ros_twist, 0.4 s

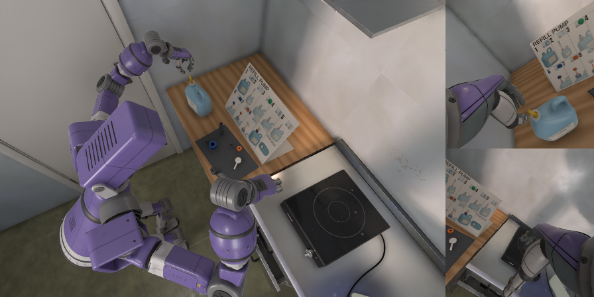R 490 -248 1157, 0 0 -100, 100 0 0, 96, tips 15 -12 123, 21 106 124, 4 106 125, -13 107 122. L 531 459 1061, 0 0 -100, -99 -15 0, 17, tips 15 -32 124, 23 -63 125, 6 -64 125, -10 -41 65. Base. Camera 321 -403 1870, 18 43 -88, 88 -47 -5

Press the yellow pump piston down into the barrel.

right_twist: {linear: {x: 0.000, y: 0.000, z: 0.000}, angular: {x: 0.00, y: 0.00, z: 0.00}}
right_gripper: {position: 0.096}
right_thumb: {thumb_x: 0.000, thumb_y: 0.000, thumb_z: 0.000}
right_index: {index_x: 0.000, index_y: 0.000, index_z: 0.000}
right_middle: {middle_x: 0.000, middle_y: 0.000, middle_z: 0.000}
right_ring: {ring_x: 0.000, ring_y: 0.000, ring_z: 0.000}
left_twist: {linear: {x: -0.002, y: 0.002, z: -0.006}, angular: {x: 0.00, y: 0.00, z: 0.00}}
left_gripper: {position: 0.001}
left_thumb: {thumb_x: 0.002, thumb_y: -0.016, thumb_z: -0.006}
left_index: {index_x: -0.002, index_y: 0.009, index_z: -0.003}
left_middle: {middle_x: 0.000, middle_y: 0.009, middle_z: -0.003}
left_ring: {ring_x: 0.000, ring_y: 0.002, ring_z: -0.002}
cmd_vel: {linear: {x: 0.000, y: 0.000}, angular: {z: 0.000}}
